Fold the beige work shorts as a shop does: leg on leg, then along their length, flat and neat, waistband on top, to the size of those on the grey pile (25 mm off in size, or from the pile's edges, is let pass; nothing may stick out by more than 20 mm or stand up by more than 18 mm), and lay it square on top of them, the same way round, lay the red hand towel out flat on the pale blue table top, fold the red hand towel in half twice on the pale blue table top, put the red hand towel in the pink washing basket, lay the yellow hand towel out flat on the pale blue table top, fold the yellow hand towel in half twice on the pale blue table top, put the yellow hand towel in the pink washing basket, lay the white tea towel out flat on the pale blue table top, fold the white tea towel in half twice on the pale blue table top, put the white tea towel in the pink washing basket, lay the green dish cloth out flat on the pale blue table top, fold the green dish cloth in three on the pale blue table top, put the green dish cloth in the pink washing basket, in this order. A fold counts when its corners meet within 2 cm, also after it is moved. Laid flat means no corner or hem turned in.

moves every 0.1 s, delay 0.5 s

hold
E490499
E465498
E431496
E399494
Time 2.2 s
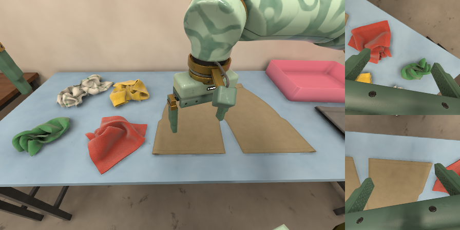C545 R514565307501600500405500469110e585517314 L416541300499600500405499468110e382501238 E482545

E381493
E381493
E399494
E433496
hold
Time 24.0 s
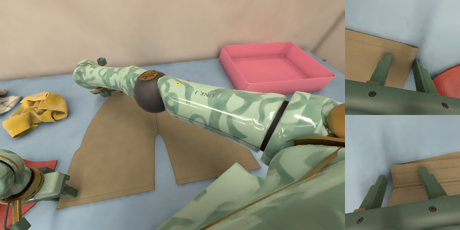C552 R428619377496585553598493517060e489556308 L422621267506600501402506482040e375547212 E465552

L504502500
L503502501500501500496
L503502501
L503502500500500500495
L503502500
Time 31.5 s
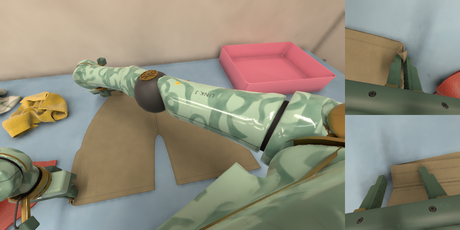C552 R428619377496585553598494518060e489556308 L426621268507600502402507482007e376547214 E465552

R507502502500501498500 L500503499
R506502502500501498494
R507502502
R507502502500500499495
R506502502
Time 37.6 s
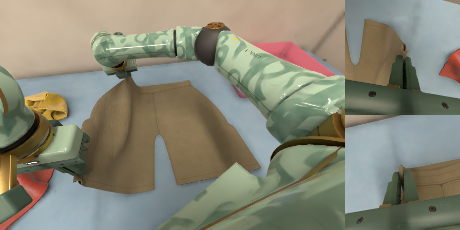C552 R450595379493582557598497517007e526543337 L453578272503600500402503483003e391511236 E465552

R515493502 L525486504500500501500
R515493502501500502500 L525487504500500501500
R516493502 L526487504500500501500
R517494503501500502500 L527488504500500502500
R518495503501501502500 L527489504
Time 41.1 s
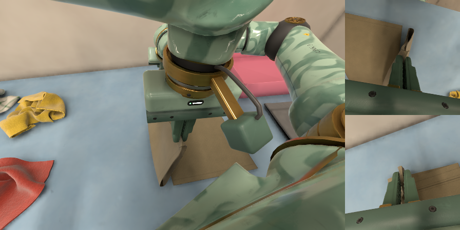C552 R484588386478574564598514517007e567542339 L501561281491600498402491483003e439493256 E465552

R490499499 L489499499 B494490501
R489499499 L488499499 B493489501
R488499499 L488499498 B493489500
R488499499 L488499498 B493488500
R486499499 L487499499 B493488501
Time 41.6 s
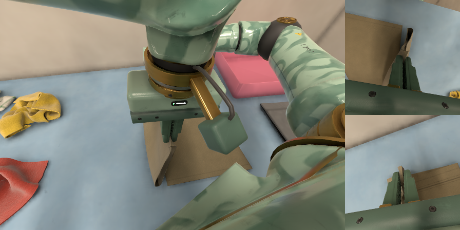C552 R480588386478574564598514517007e563542340 L497561281492600498402491483003e435493256 E465552

R486499499501501500500 L486500499 B492487501
R486499498 L485500498 B492487501
R486499498 L485499498 B492487501
R486499499 L485499498 B492486501
R485499499 L484500498500501501500 B491486500
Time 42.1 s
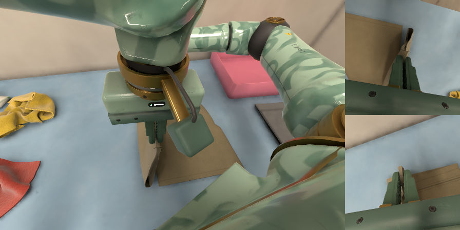C552 R473588385478574563598514517007e556542341 L490561280492600498402491483003e429493253 E465552

R485499499 L485499498 B491486500
R485499498 L485499498 B491486501
R484499498 L484499498 B491485501
R483500499 L483500499 B491485501
R484499499 L483499499 B491485500
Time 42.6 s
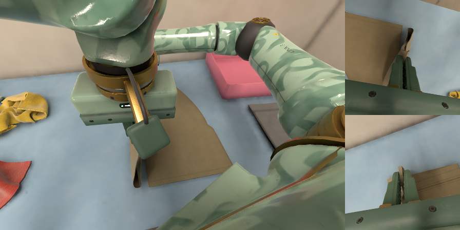C552 R465588385479574564598514516007e548543341 L482561280492600498402491483003e422493250 E465552

R484499499 L483499498e485506494 B491485501
R484499499e483497498 L483499498e485506494 B491484501
R484499499 L484500499 B491484501
R484498498 L484500499 B491485500
R484499498 L484499498 B491485500
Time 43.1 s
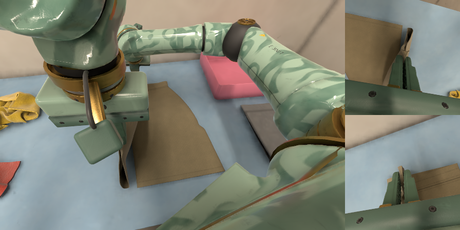C552 R457589384479574564598514516007e540543340 L474561280491600498402491484003e415494247 E465552

R483499498 L483499497 B491485501
R485499499 L484500498 B491485501
R485499499 L484500499 B491485501
R485500499 L484499499 B491486501
R485500499 L485499498 B492486501
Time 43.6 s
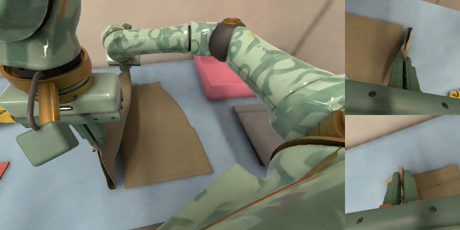C552 R449588384479574564598514516007e531542338 L465561279491600498402491484003e407496244 E465552

R485499498 L485499498 B492486500
R486499499 L486499499 B492487500
R487499499500501500500 L486499499 B492487501
R486499498 L485499498 B492487501
R487499498 L486500498 B492487501
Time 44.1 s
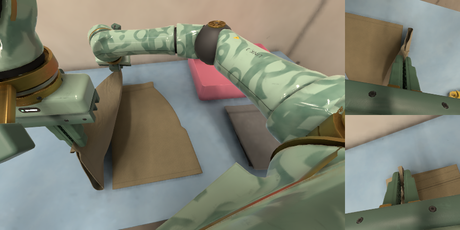C552 R439588384479574564598514516007e522543335 L455561279491600498402491484003e401498238 E465552

R488499499 L488500499 B493488500
R488499499 L489499499500501500500 B494489500
R488499499 L488499499 B494490501
R489499499 L488499498 B494490501
R490498499 L490499498 B494490501
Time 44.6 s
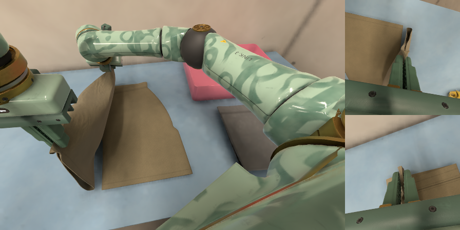C552 R432588383480574564598514515007e513543331 L447561278491600498402491484003e396500233 E465552

R491499499 L492499499 B494491500
R492499500 L491500499 B495492500
R492499499 L491500498 B495492500
R492499499 L492499499 B496493501
R494499499 L494499499 B496494500
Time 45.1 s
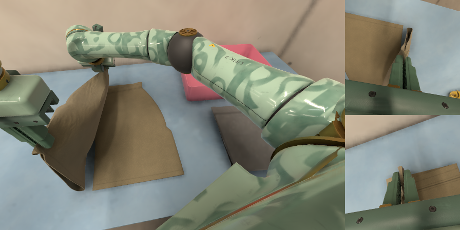C552 R426588383480574564598514515007e506544327 L441560278491600498402491485003e392501230 E465552

R495499499 L494499499 B497494500
R495499499 L495500499 B497495500
R496499500 L496499499 B498496501
R497499499 L497499499 B498497500
R497499499 L498499499 B498497500
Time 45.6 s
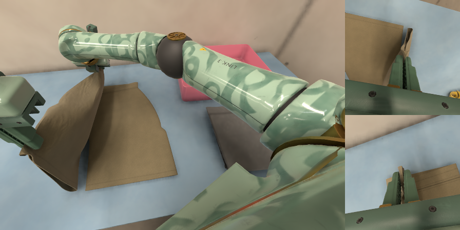C552 R421588383480574564598514515007e500544322 L436560278491600498402491485003e390502227 E465552

L499499499
L499499499
R499499500
hold
hold
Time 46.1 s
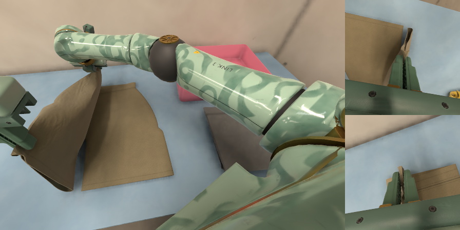C552 R419588382480574564598514515007e497544320 L434561278491600498402491485003e389503226 E465552

R501499499
hold
hold
hold
hold
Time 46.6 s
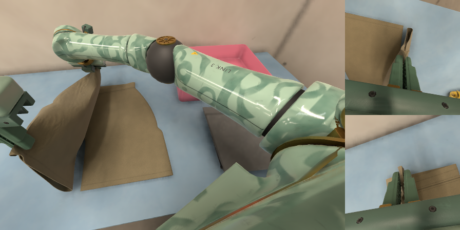C552 R418588383480574564598514515007e496544319 L433561278491600498402491485003e388503226 E465552

hold
R502500499 L506502500500500501500
R504502499500500501500 L511504501500500502500
R506504500 L518507502499500503500
R507505501499500502500 L523510503499500504500
R508506501499500502500 L524512503500500505500
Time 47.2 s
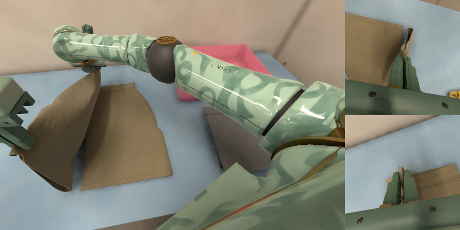C552 R418588382480574564598514515007e496544319 L433561278491600498402491485003e388503226 E465552

R508506500499500502500 L524512503500500504500
R508506500499500502500 L523513503500500504500
R508507500499500502500 L522514503499500504500
R508507500499499502500 L522514503499500504500
R508507501499499502500 L521515503500500504500
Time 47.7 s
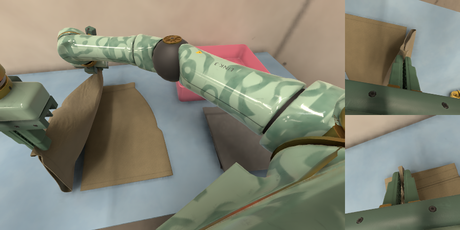C552 R421590383478574564598516515007e501545324 L441565279486599497402486485003e395501234 E465552

R508507501499500502500 L521516502500500504500
R508508500498500502500 L520516502500500504500e520507520
R508508501 L520517502499500503500
R508508501498500501500 L520519503499500503500
R508509501498500502500 L519519503500500504500
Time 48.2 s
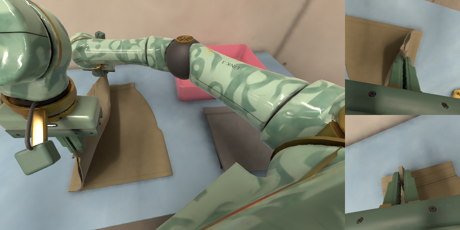C552 R425594383475574562597520515007e508547328 L453572280478598496404478485003e407500246 E465552

R508509501 L519519502500500504500
R508509501499499502500 L518519502500500504500
R507509500498499502500 L517520502500500503500
R507508501498499502500 L517520502499500503500
R507509501498500502500 L516520502499500503500
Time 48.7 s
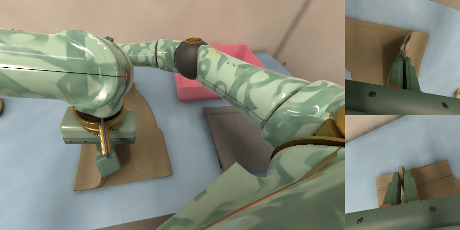C552 R429599384473576560596523515007e513550331 L463582282471596495405471485003e419505257 E465552

R507509501498500502500 L516520502500500503500
R507509500497499502500 L515522502500500503500e521519511
R507509500497499503500 L515522502500500504500e517525511
R507510501498499503500 L514522502500500504500e516527510
R505508500498500502500 L511518501e511523507
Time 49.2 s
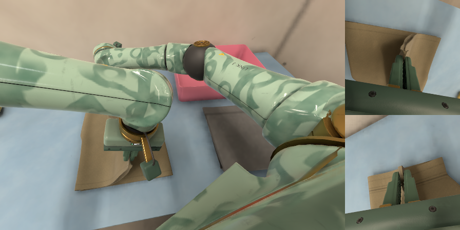C552 R432604384469576557595527515007e518553333 L473593283465593494408464486003e432510264 E465552

R504506500499500501500 L507513500500500502500e507520505
L504506500
hold
hold
hold
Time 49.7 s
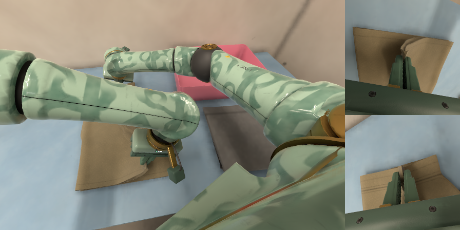C552 R436609385465577553594532515007e523555334 L480604285459591493410458486003e441522269 E465552

hold
hold
hold
hold
R501501500499500501500 L501502499e499507501
R501502500 L503505500e499514502
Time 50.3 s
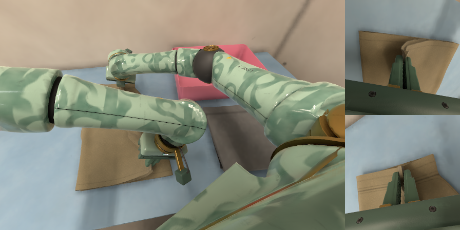C552 R437610385465577553593532515007e524556334 L482607285458591494411458486003e442525270 E465552

R502503501499500501500 L505509500e498521502
R503504501499499501500 L506511500e498527502
R503505501498499502500 L506512500500501500500e498530501
R503506501 L507512500e500531500
R503505502499500502500 L507512500e501531499
R503505501499500501500 L507512500e502530498
R502504501499499501500 L505510500500500500500e502524498
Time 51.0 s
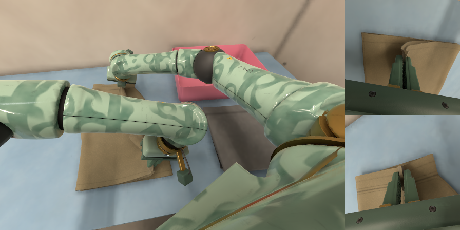C552 R437612385463578552593534515007e525556334 L484610285458591493411458486003e441533271 E465552

R501502501499499501500 L504507500e502518498
Le501510499
hold
hold
hold
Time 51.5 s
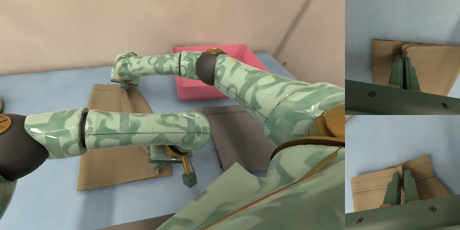C552 R439615386461578549592537515007e526558334 L487617285458591494410458486003e442549270 E465552

L501500499
R501499499500500500509 L501500499500500499510
R502499499500501498500 L502499499500500498506
R502499500501501497510 L502498500500500498500
R502498500501500497505 L502498500500500497507
R502498500500500497500 L503499500501500497513
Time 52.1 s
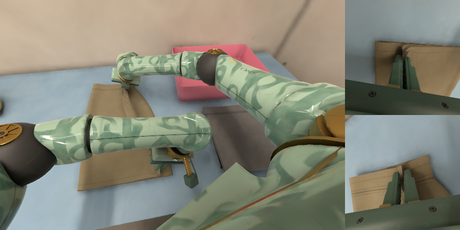C552 R439615386460578549592538515007e527558335 L488617285458591494410458486003e442551270 E465552

R503498500500500497507 L503499500501500497500
R503498500501500497514 L503498500501500497507
R503498500501500497500 L503498500500500497500
R502498499501500497507 L503499500500500497507
R502498500 L502499499501500496500
